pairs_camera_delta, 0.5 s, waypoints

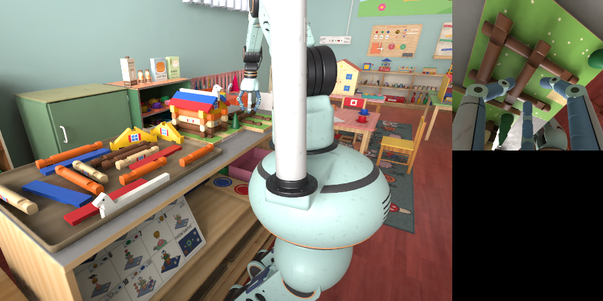R 112 -203 1246, -1 92 39, 83 23 -51, 48, tips 0 -32 147, 28 16 147, -28 16 146. Base. Camera 1197, 1 -92 -40

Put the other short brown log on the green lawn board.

position x=-7 y=+20 z=+14 rotation rx=+0.1 ry=-0.1 rz=+0.3 grip=+4 thumb thumb_x=+0 thumb_y=-2 thumb_z=+0 index index_x=+2 index_y=+1 index_z=+0 middle middle_x=-2 middle_y=+1 middle_z=+0 | base forward=+0 left=+1 turn_left=+0.0
